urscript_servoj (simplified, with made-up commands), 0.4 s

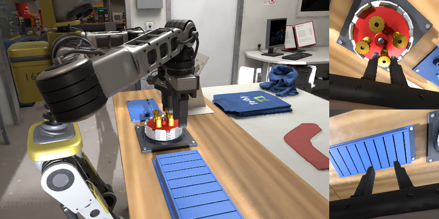R joints 80 102 -64 132 103 -100 43, 261 -384 202, 1 0 -100, 19 98 1, 40. L joints 90 -2 -94 90 -90 86 -77, 359 -95 106, 0 0 -100, -19 98 0, 23. Torso joints 433. Base. Camera -13 -915 468, 37 85 -37, 91 -41 -2
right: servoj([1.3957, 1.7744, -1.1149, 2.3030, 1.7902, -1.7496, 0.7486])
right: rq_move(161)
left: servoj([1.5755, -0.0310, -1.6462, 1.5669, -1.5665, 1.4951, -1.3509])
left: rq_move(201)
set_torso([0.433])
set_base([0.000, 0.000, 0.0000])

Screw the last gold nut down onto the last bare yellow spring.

left: servoj([1.5734, -0.0304, -1.6444, 1.5671, -1.5682, 1.4964, -2.2516])
left: rq_move(254)
